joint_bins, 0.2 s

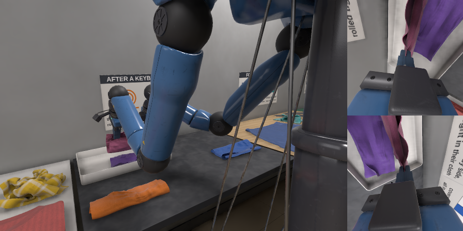R joints -37 33 86 -17 -96 -58, 608 95 134, 47 -1 -88, 88 -1 47, 4. L joints 4 19 110 2 -101 -94, 607 246 137, 47 0 -88, -88 1 -47, 3. Torso joints 627. Base. Camera -242 438 388, 84 -50 -20, -52 -85 -4

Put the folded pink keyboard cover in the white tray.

128 127 125 129 131 129 13 128 127 124 128 131 128 12 128 128 128 128
